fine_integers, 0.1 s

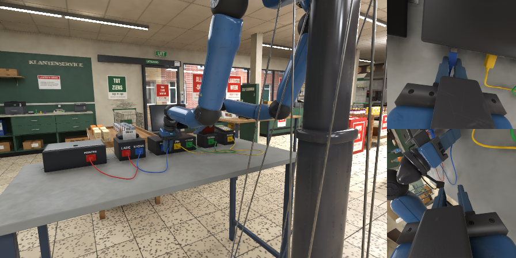R 487 118 155, -1 82 -57, 1 -57 -82, 28. L 593 233 42, 34 1 -94, 1 -100 -1, 16. Base. Camera -466 648 320, 87 -48 -15, -48 -87 -1
48716,11799,15484,-21830,-99,52,2783,59295,23337,4242,-30872,-81,-5406,1586,0,0,0

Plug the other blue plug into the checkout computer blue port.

48703,11807,15482,-21827,-96,46,2783,59841,23355,4205,-30883,-81,-5406,0,-1,-11,-3
